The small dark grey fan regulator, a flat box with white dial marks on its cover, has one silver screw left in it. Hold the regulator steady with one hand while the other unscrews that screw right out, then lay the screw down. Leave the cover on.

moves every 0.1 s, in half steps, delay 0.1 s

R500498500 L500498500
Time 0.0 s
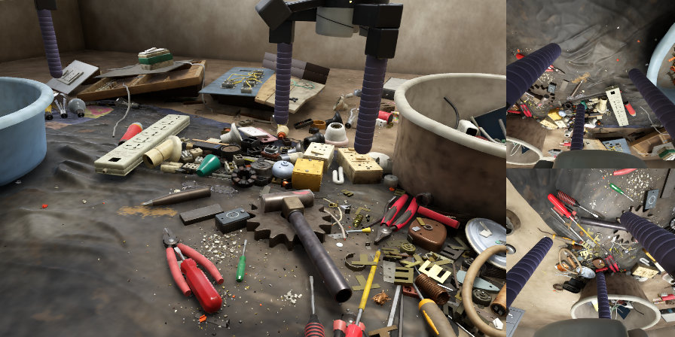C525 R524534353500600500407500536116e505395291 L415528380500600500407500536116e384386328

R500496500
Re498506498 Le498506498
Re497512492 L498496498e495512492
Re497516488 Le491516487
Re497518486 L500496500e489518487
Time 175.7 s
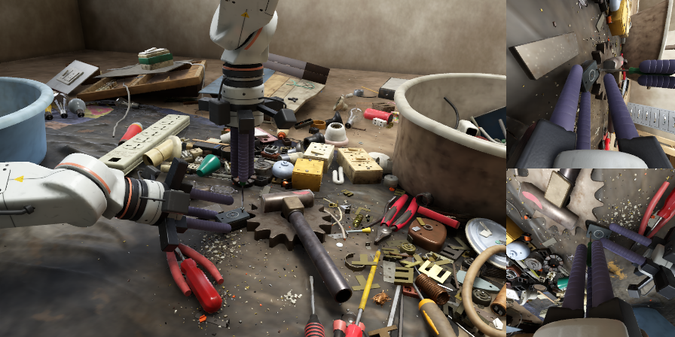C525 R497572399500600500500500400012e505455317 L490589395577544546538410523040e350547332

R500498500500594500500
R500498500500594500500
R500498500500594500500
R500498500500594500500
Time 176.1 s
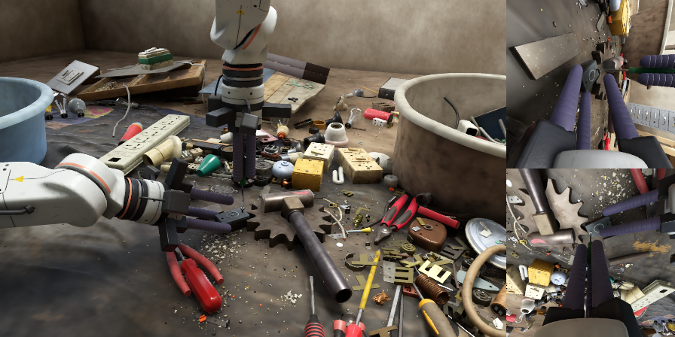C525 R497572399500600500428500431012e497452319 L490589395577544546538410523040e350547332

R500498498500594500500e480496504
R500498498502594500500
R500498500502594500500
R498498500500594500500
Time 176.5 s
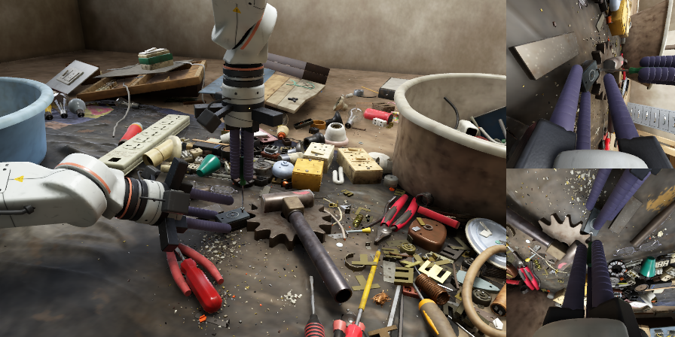C525 R497572399500600500401500487012e493450320 L490589395577544546538410523040e350547332

R500498500500594500500
R500498500500594500500
R500498500500594500500
R500498500500592500500
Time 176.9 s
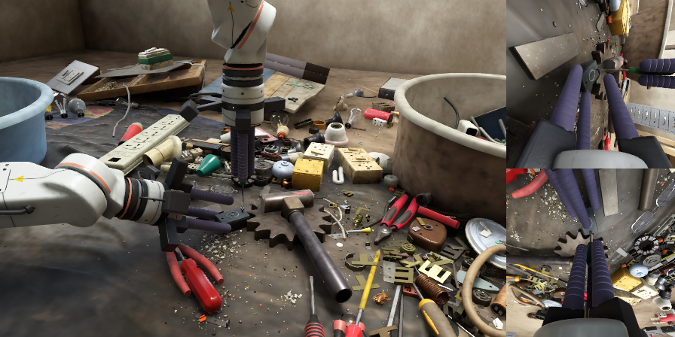C525 R497572399500600500417500556012e486450321 L490589395577544546538410523040e350547332

R500498498500586500490
R500498500500552500500
R500500500500514500500
hold
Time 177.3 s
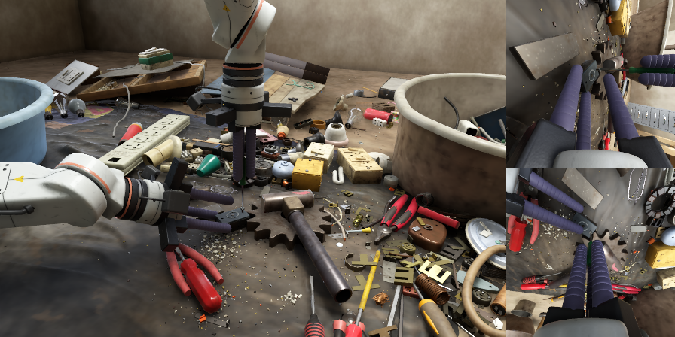C525 R497572399500600500462500592010e481450322 L490589395577544546538410523040e350547332

R500500498500494500500
R500500498500464500500
R500500498500428500500
R500500500500412500500
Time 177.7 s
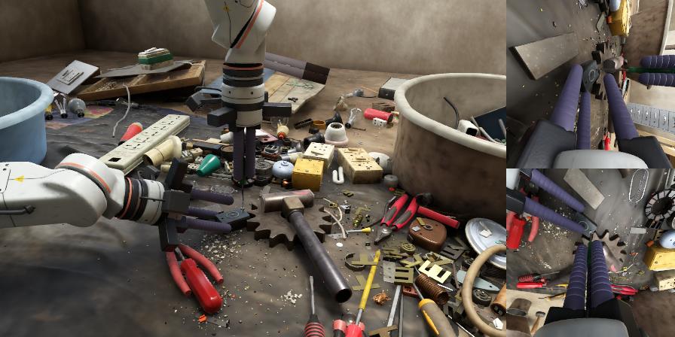C525 R497572399500600500450500587010e482450322 L490589395577544546538410523040e350547332

R500500500500408500500
R500500498500404500500
R500500498500404502500
R500500498500406502500
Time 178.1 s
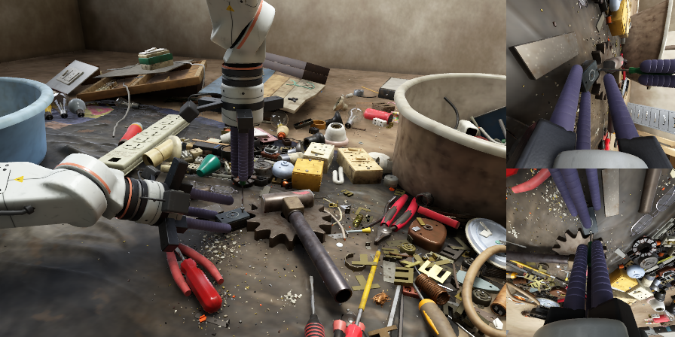C525 R497572399501600501403501526010e490450320 L490589395577544546538410523040e350547332

R500500498498406500500
R498500498498404500500
R500500498498404500500
R500500498498404502500
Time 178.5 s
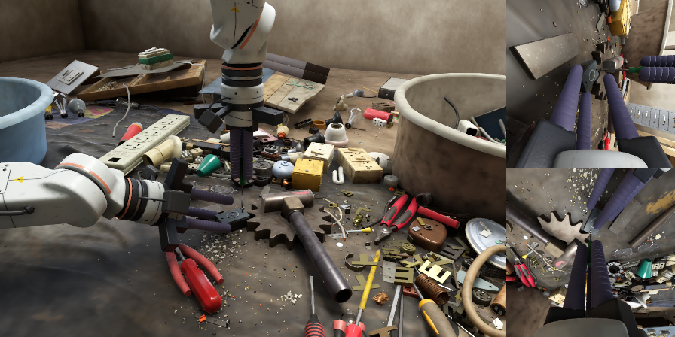C525 R497572399501600500407501464010e494451319 L490589395577544546538410523040e350547332

R500500498498404502500
R500500498500406500500
R500500498500406500500e535522493
R500500498498406500500
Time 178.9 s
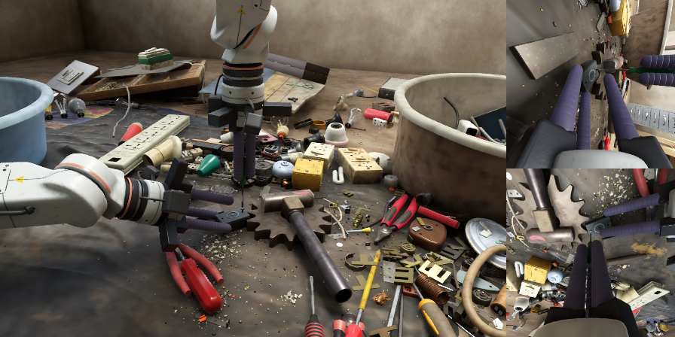C525 R497572399500600501462501408010e503454317 L490589395577544546538410523040e350547332

R500500498498408500500
R500500498500408500500
R500500498500410500500
R500500498498410500500
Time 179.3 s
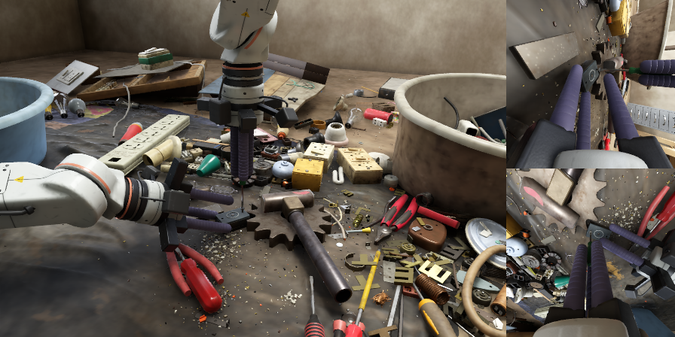C525 R497572399500600501522501403010e507456316 L490589395577544546538410523040e350547332

R500500500498408500500
R500500500500408500500
R500500498500410500500
R500500498500412500500e521528494
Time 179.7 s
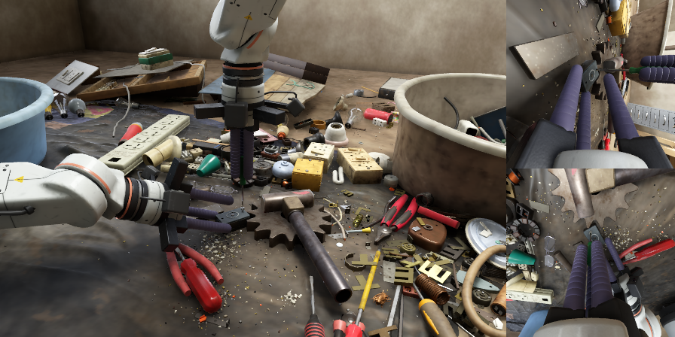C525 R497572399500600500584500446010e512461314 L490589395577544546538410523040e350547332

R500500498500412500500
R500500498500412500500
R500500500500418500509
R500500500498448500500
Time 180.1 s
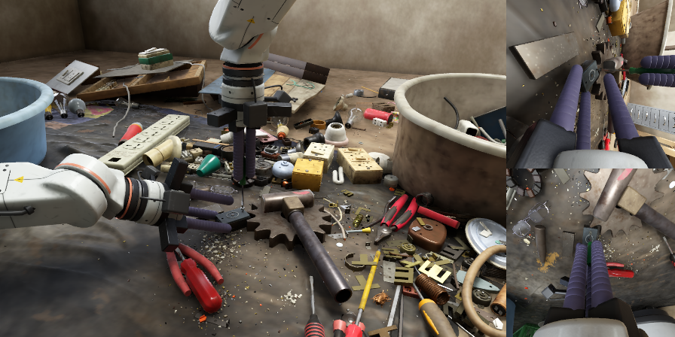C525 R497572399500600501600500502010e516464313 L490589395577544547538410523040e350547332

hold
hold
hold
hold
hold
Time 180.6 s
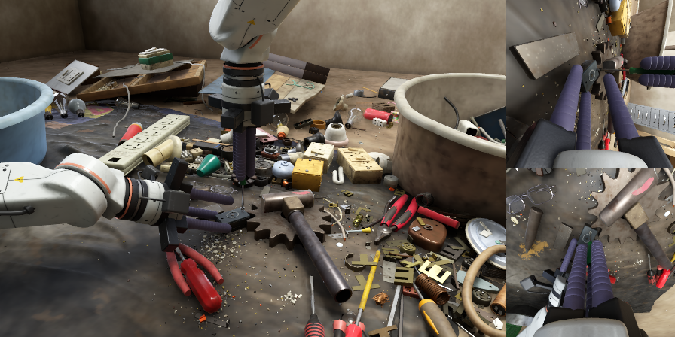C525 R497572399500600500597500524011e516466313 L490589395577544546538410523040e350547332

hold
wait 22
R500500498500506500500
R500500498500536500500
R500500498500570500500
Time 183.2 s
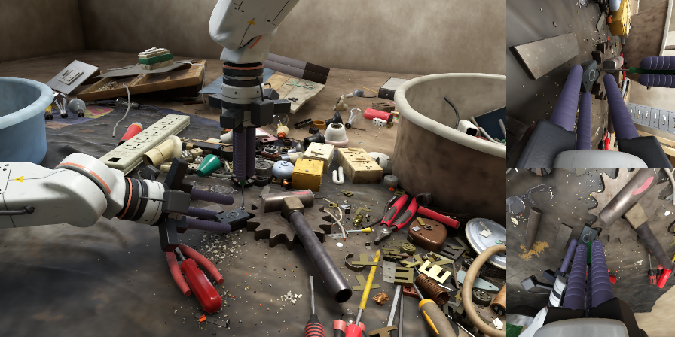C525 R497572399500600500598500522011e516466313 L490589395577544546538410523040e350547332

R498500500500584500500e485490507
R498500500500586500500
R500500500500586500500
R500500500500588500500
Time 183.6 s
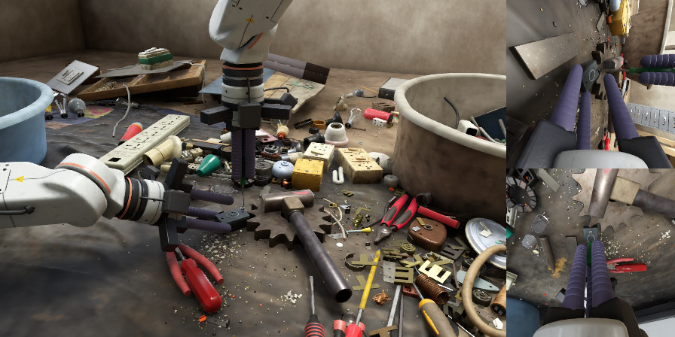C525 R497572399500600500590500457012e512461314 L490589395577544546538410523040e350547332

R500500500500590500500
R500498498500592500500e483490507
R500498498500592500500
R500498500500590500500
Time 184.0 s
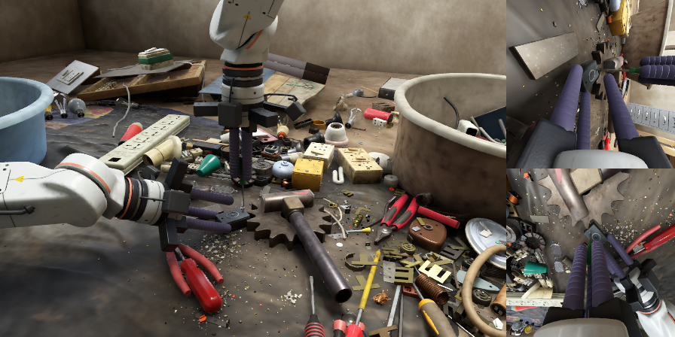C525 R497572399500600500549500413012e509458315 L490589395577544546538410523040e350547332

R498498500500590500500
R500498498500590500500
R500498500500592500500
R500498500500592500500
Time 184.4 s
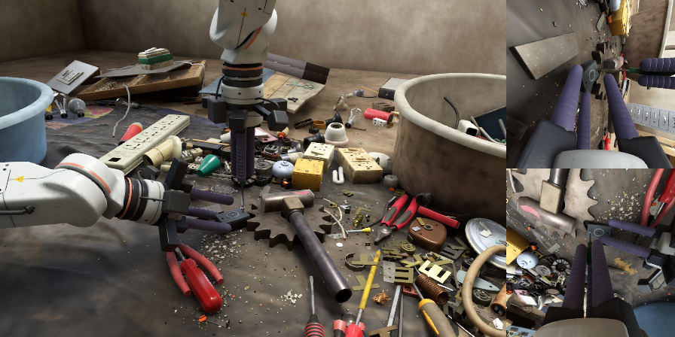C525 R497572399500600500482500402012e504455317 L490589395577544546538410523040e350547332

R500498500500594500500
R500498500500594500500
R500498500500594500500
R500498498500594500500
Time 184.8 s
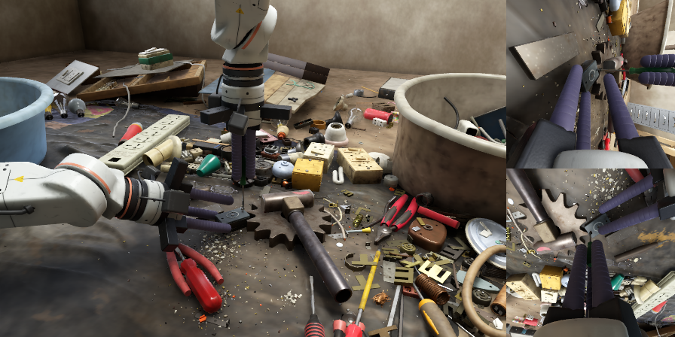C525 R497572399500600500422500438012e497452319 L490589395577544546538410523040e350547332

R500498498500594500500
R500498500500594500500
R500498500500594500500e478500504
R500498500502594500500
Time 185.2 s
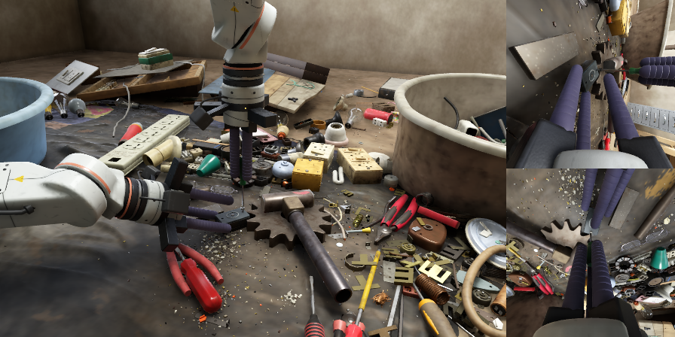C525 R497572399500600500400500505012e491450320 L490589395577544546538410523040e350547332

R500500500500594500500
R498500500500594500500
R498500498500596500500
R500500498500588500490
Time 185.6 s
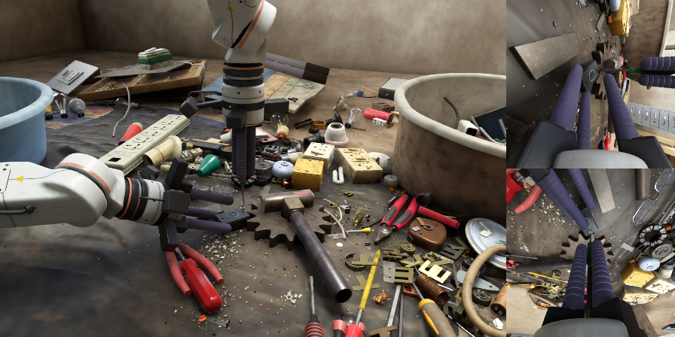C525 R497572399500600500435500576012e483450321 L490589395577544546538410523040e350547332

R500498500500550500500
R500498500500512500500
hold
R500498498500492500500
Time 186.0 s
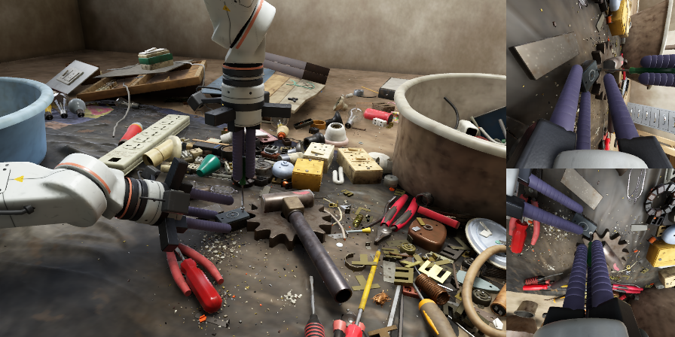C525 R497572399500600500461500592010e481450322 L490589395577544546538410523040e350547332

R500498498500460500500
R500500500500426500500
R500500500500410500500
R500500500500406500500
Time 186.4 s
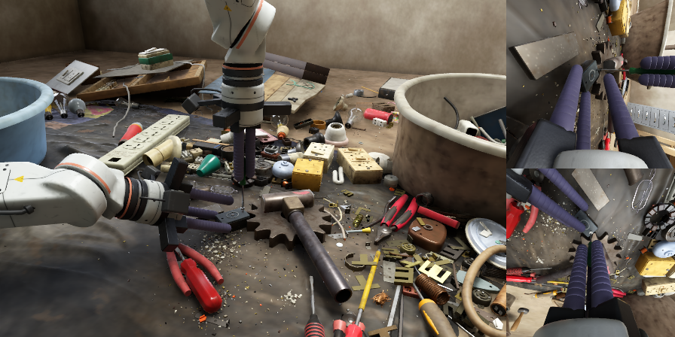C525 R497572399500600500430500571010e485450321 L490589395577544546538410523040e350547332

R500500500500404500500
R500500498500406502500
R500500498500406502500
R500500498500404500500
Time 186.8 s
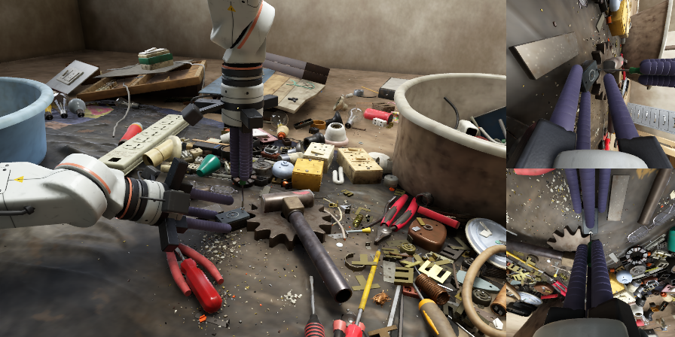C525 R497572399500600500401500516010e490450320 L490589395577544546538410523040e350547332

R500500500500404500500
R500500500500404500500
R500500500500404500500
R500500498500406500500
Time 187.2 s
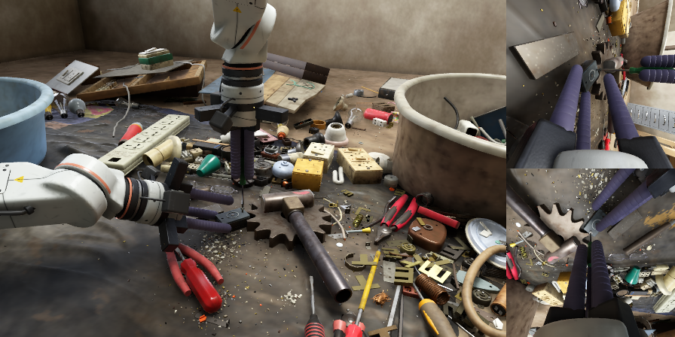C525 R497572399501600500416501446010e496451319 L490589395577544546538410523040e350547332

R500500498498404502500
R500500500498404502500e533526493
R500500500500408500500
R498500498500408500500
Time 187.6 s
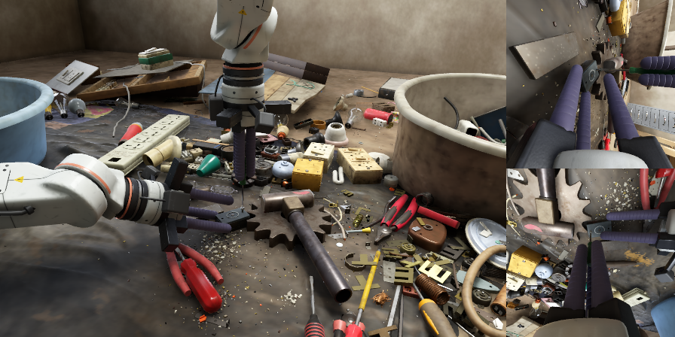C525 R497572399500600500473500404010e503454317 L490589395577544546538410523040e350548332

R498500498500408500500
R500500498500410500500
R500500498498410502500e527528492
R500500498498408502500
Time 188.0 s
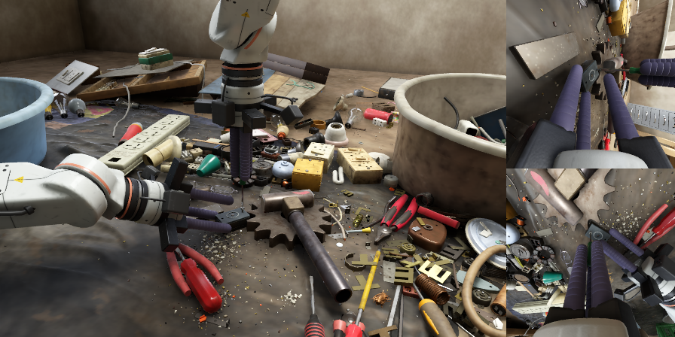C525 R497572399501600501548500412010e510458315 L490589395577544547538410523040e350547332

R498500498500408500500
R498500498500410500500
R498500498498412500500
R500500498498412500500e516532497
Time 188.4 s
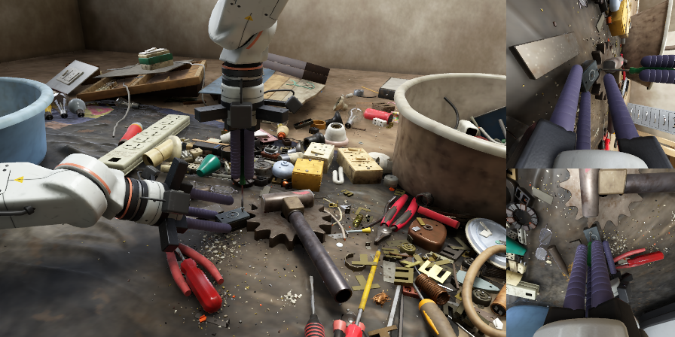C525 R497572399500600501589500455010e513461314 L490589395577544547538410523040e350547332

R500500498498412500500
R500500498498422502509
R500500498498454500500
R500500498500484500500
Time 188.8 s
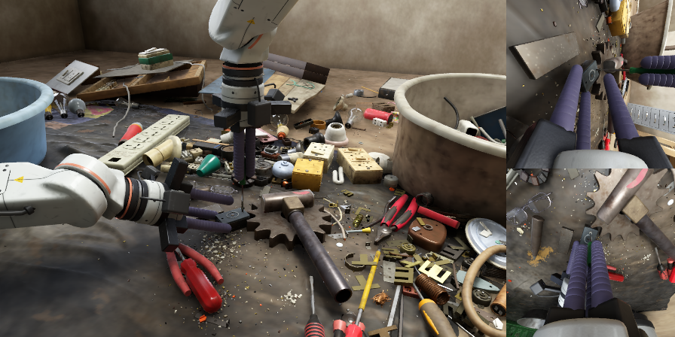C525 R497572399500600501599500517011e516466313 L490589395577544547538410523040e350548332

hold
hold
hold
hold
hold
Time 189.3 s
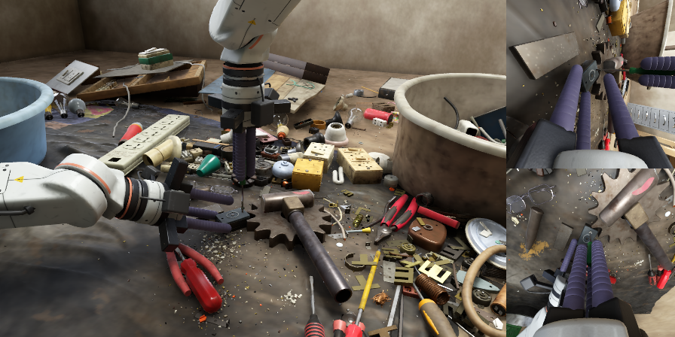C525 R497572399500600501597500524011e517466312 L490589395577544546538410523040e350547332

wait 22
R500500500498536500500
R500500500498574500500
R500500498500586500500e487490507
R498500498500586500500
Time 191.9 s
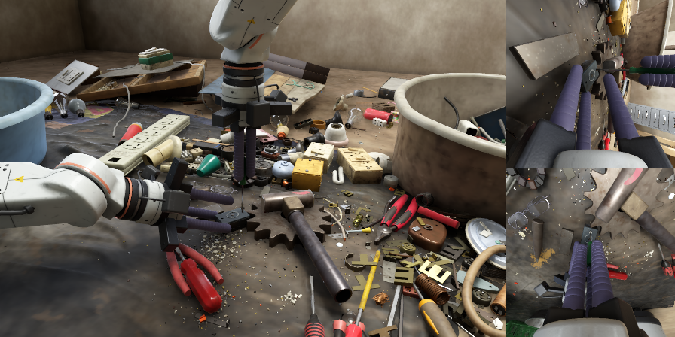C525 R497572399500600500600500496011e515464313 L490589395577544546538410523040e350547332

R500500498500586500500
R500500500500588500500
R500500498500590500500
R500498498500590500500
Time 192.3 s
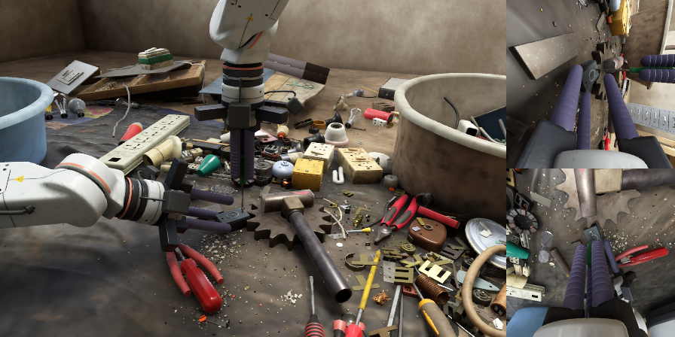C525 R497572399500600501576500435012e512460315 L490589395577544546538410523040e350547332

R500498500500590500500
R500498500500590500500e481494508
R500498500500590500500
R500498500500592500500
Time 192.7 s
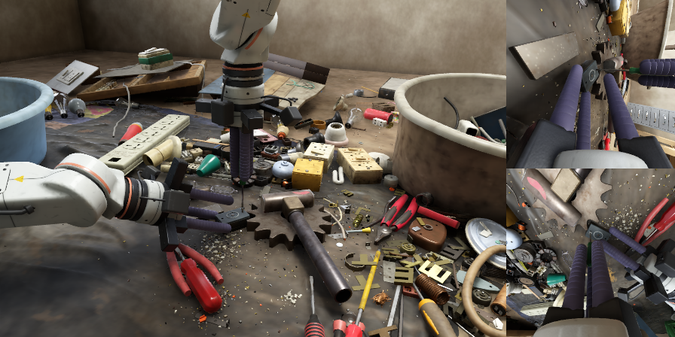C525 R497572399500600500517500402012e507456316 L490589395577544546538410523040e350547332

R500498500500592500500
R498498498500592502500
R500498500500594500500
R500498500500594500500
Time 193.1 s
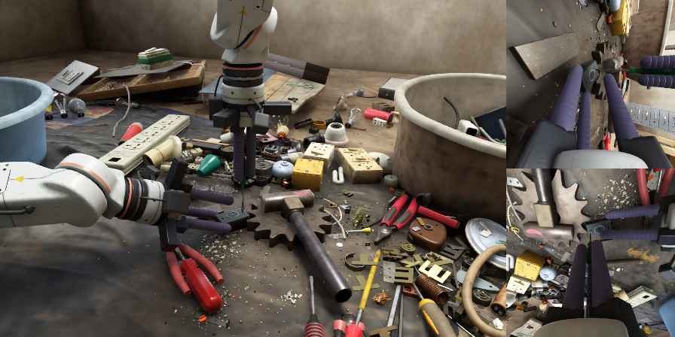C525 R497572399500600500449500414012e501453318 L490589395577544546538410523040e350547332

R500498498500594500500
R500498498500594500500
R500498500500594500500
R500498500500594500500
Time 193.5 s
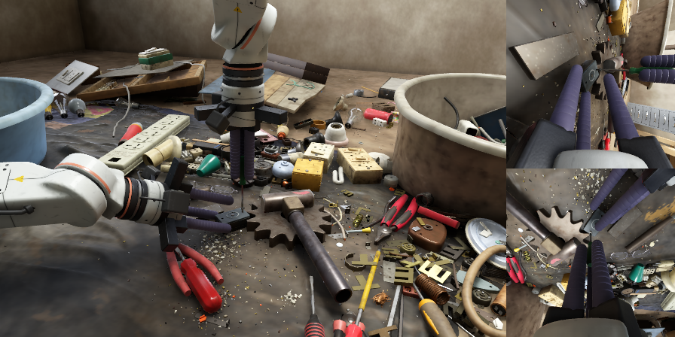C525 R497572399500600500402500478012e493450320 L490589395577544546538410523040e350547332

R500498500500594500500
R500498498500596500500
R500498498500594500500
R500498500500594500500
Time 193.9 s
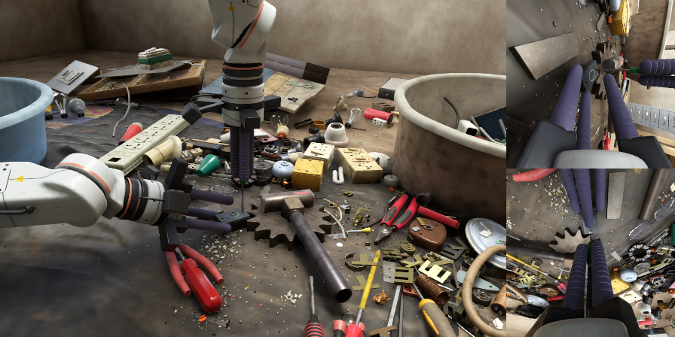C525 R497572399500600500409500540012e488450321 L490589395577544546538410523040e350547332

R500498500500594500500
R500500500500586500490
R500500500500550500500
hold
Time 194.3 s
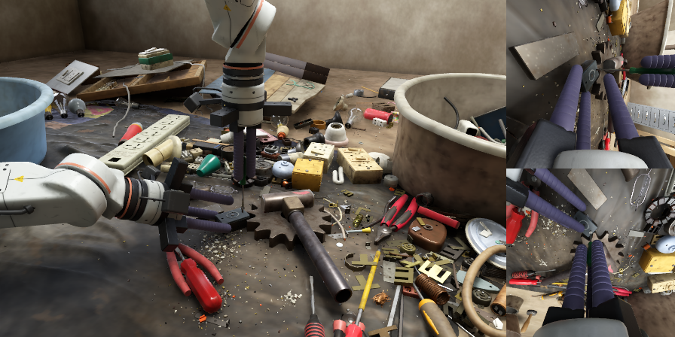C525 R497572399500600500460500592011e481450322 L490589395577544546538410523040e350547332

R498500498500500500500
R498500498500492500500
R498500498500460500500
R500500498498426502500
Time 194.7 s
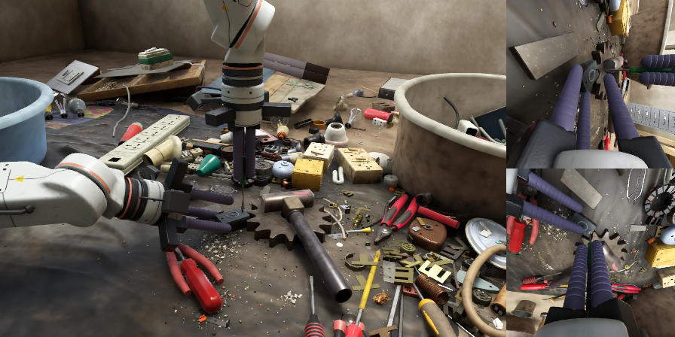C525 R497572399501600501455500589010e482449321 L490589395577544546538410523040e350547332

R502500498498410502500
R500500498500406500500
R500500498500404500500e537508495
R500500498498406500500
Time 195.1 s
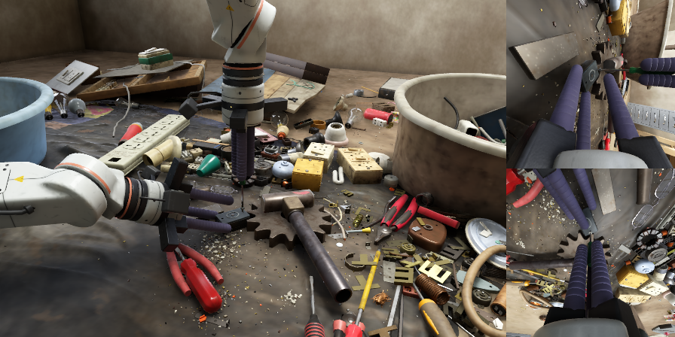C525 R497572399500600501409500541010e489449320 L490589395577544546538410523040e350547332

R502500498498406500500
R500500498500406500500
R500500498500406500500
R500500500500406500500
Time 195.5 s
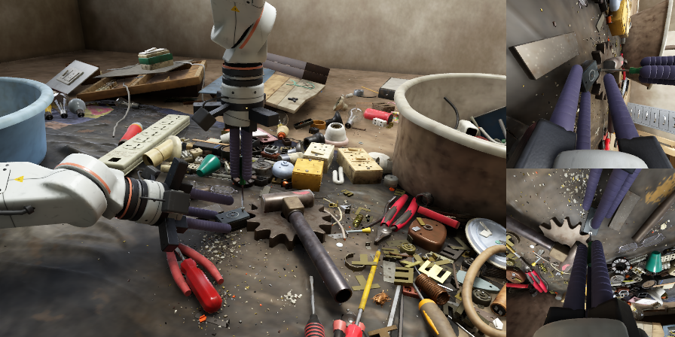C525 R497572399500600500402500479010e494450319 L490589395577544546538410523040e350547332

R500500500500406500500
R500500500500406500500
R500500498500406500500
R500500500500406500500
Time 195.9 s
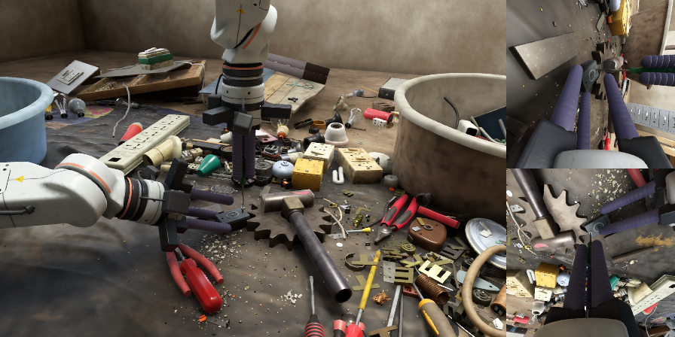C525 R497572399500600500441500420010e500453318 L490589395577544546538410523040e350547332

R500500500500408500500
R500500500500410500500e529524492
R500500500500410500500
R500500500500410500500
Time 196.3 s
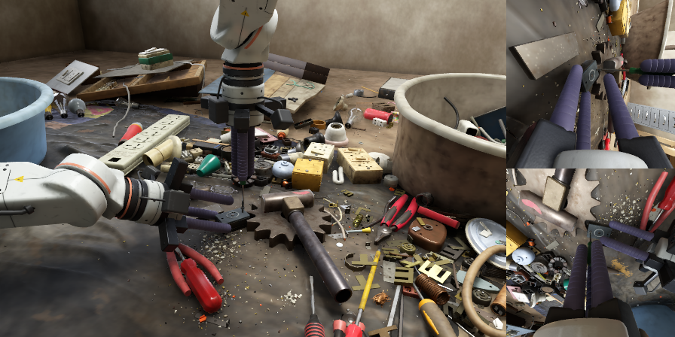C525 R497572399500600500507500400010e506456316 L490589395577544546538410523040e350547332

R500500498500410500500
R498500498500410500500
R498500500500410500500
R500500500500412500500
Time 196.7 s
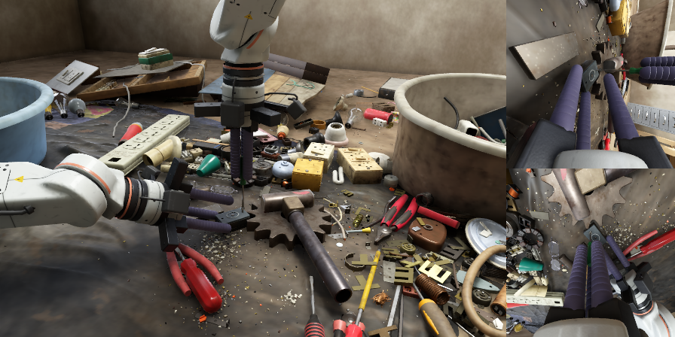C525 R497572399500600500570500428010e511460315 L490589395577544546538410523040e350547332

R500500500500414500500e518528496
R500500500500414500500
R500500500500414500500
R500500498500422500509
